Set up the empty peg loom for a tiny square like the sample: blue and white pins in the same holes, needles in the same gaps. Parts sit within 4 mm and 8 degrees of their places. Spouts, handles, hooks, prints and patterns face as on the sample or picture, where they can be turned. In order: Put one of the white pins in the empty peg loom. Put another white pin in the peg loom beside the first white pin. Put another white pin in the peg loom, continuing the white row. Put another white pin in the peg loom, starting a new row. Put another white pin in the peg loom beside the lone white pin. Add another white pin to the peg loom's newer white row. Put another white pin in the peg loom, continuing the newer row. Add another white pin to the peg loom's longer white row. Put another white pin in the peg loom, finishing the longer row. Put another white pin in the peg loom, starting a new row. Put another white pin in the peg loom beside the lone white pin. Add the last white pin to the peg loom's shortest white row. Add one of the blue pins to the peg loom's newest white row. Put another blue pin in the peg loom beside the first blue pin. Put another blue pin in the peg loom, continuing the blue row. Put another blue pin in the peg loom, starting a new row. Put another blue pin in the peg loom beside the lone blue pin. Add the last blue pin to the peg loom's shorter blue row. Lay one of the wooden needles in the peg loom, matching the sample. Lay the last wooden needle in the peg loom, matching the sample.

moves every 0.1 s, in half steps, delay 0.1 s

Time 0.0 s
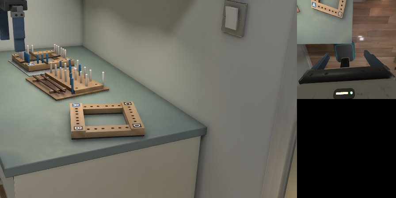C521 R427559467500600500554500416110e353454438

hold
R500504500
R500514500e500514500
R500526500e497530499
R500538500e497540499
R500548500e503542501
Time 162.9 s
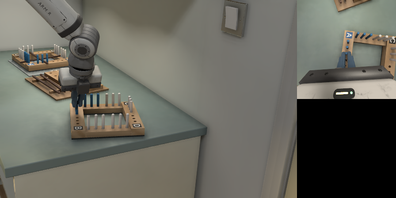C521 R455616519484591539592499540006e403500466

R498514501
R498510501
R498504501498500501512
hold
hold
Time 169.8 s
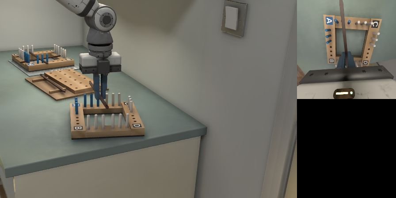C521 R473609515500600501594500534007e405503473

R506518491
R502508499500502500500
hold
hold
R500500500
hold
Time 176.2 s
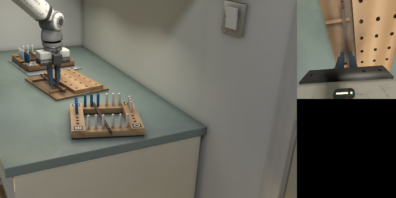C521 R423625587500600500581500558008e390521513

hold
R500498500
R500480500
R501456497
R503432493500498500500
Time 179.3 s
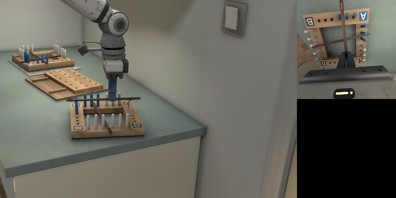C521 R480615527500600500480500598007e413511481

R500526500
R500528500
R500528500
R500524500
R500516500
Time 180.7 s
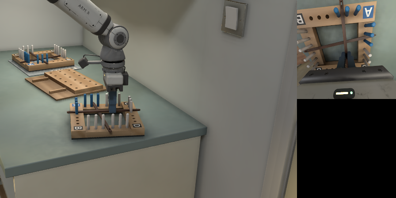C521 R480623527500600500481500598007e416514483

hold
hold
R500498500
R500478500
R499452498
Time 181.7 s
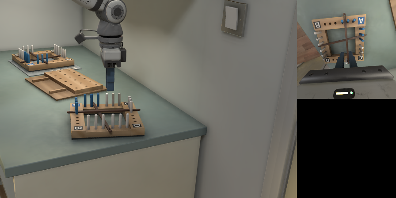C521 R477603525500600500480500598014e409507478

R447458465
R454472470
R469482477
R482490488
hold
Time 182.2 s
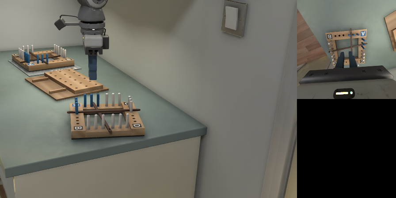C521 R466593517500600500480500598014e396497469

hold
hold
hold
hold
hold
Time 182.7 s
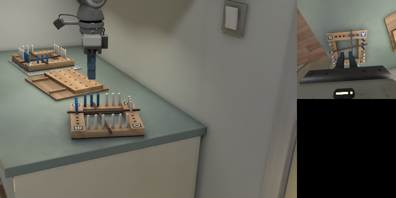C521 R466593517500600500480500598014e396497469

hold
hold
hold
hold
hold
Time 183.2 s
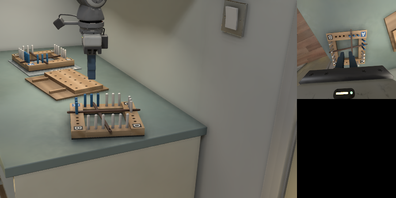C521 R466593517500600500480500598014e396497469

done
